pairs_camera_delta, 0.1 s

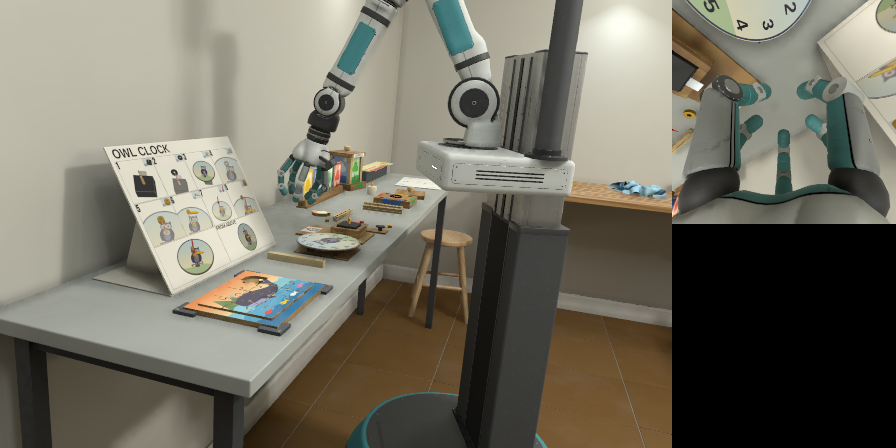R -99 -80 1454, -33 91 26, -87 -40 29, 59, tips 0 -37 146, 36 -12 147, 22 30 147, -22 30 147, -36 -11 147. Base. Camera 388, 6 -97 -23

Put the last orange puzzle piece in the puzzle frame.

position x=+8 y=-10 z=+47 rotation rx=-4.0 ry=+16.7 rz=+4.8 thumb thumb_x=+0 thumb_y=+0 thumb_z=+0 index index_x=+0 index_y=+0 index_z=+0 middle middle_x=+0 middle_y=+0 middle_z=+0 ring ring_x=+1 ring_y=-1 ring_z=+0 little little_x=+1 little_y=+0 little_z=+0
